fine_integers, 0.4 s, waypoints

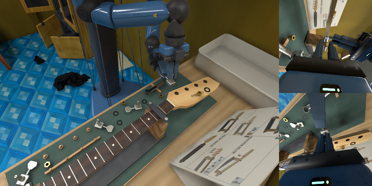R 467 -52 171, 28 -11 -96, 39 92 1, 7. L 427 -41 135, 86 -51 0, 0 0 100, 20. Base. Camera 697 -456 605, -44 44 -78, 66 75 6
46730,-5196,17146,5612,27890,-758,742,42659,-4097,13457,14203,8013,8047,1984,0,0,0

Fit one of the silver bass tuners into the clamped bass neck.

46699,-5157,17142,5554,27891,-799,0,42599,-4051,13428,14158,8052,7991,0,3,-2,-2
